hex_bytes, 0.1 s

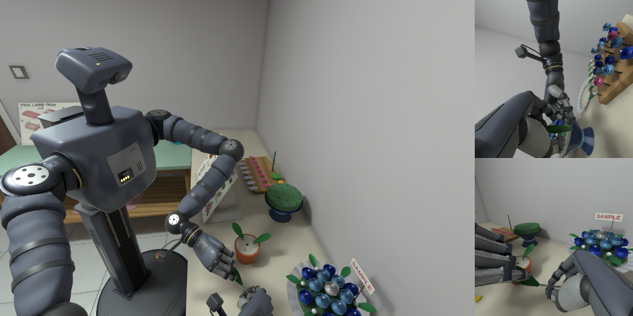R 60 651 307, -17 74 65, 87 -20 46, 0, tips 15 39 123, 16 54 124, 7 45 64, -10 42 57, -22 41 52. L 9 616 345, 76 65 -8, -34 50 80, 16, tips 15 -25 124, 15 -69 125, 6 -43 74, -10 -40 66, -21 -39 59. Base. Camera 802, 2 53 85, 100 -5 0

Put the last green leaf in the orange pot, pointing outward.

800800800800800800FFF80080080080080080080080080080080080080080080080A80280D80E7C7809D51800800800800800800800800800800800800800800800800800800
